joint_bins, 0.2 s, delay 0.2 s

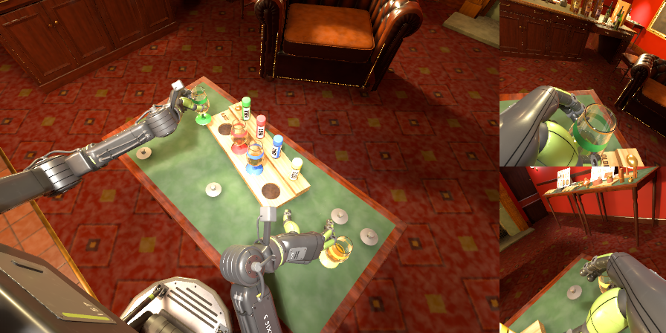R joints 7 33 -27 135 -23 -96 126, 457 -267 981, 79 15 -59, 19 -98 0, 82, tips 15 -2 125, 24 95 125, 6 95 125, -10 40 66, -22 40 59. L joints 38 23 -39 85 -13 -69 128, 676 220 943, 76 -28 -59, -34 -94 1, 47, tips 15 -12 124, 24 -74 125, 6 -76 125, -10 -43 56, -22 -42 51. Torso joints 463. Base. Camera 189 -252 1578, 47 26 -85, 50 -87 1

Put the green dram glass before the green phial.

100 143 152 132 135 139 142 218 128 128 128 128 128 128 128 128 128 128 128 128 128 128 128 133 119 124 118 128 133 126 87 128 128 128 128 128 128 128 128 128 128 128 128 128 128 128 127 128 128 128
